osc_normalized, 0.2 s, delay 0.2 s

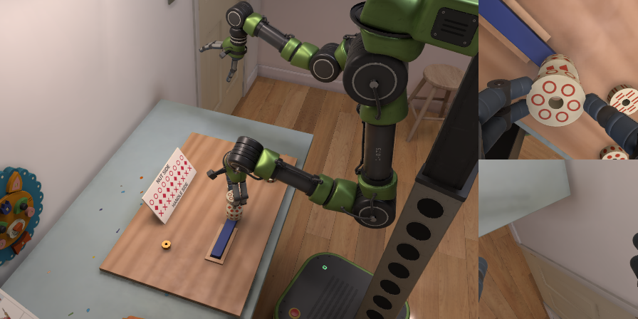R 768 -155 245, 65 6 -76, 75 8 65, 126, tips 0 -75 146, 12 74 147, -12 74 147. L 381 261 128, 0 0 -100, 82 -57 0, 44, tips 0 30 145, 12 -30 146, -12 -31 147. Base. Camera -113 984 1083, 41 -61 -68, -81 -58 3

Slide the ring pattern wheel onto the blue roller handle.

[0.000, 0.000, 0.000, 0.000, 0.000, 0.000, -1.00, 0.000, 0.000, 0.000, 0.000, 0.000, 0.000, 0.000, 0.000, 0.000, 0.005, -0.005, -0.063, 0.000, 0.000, 0.000, 0.54, 0.000, 0.000, 0.000, 0.000, 0.000, 0.000, 0.000, 0.000, 0.000, 0.000, 0.000, 0.000]
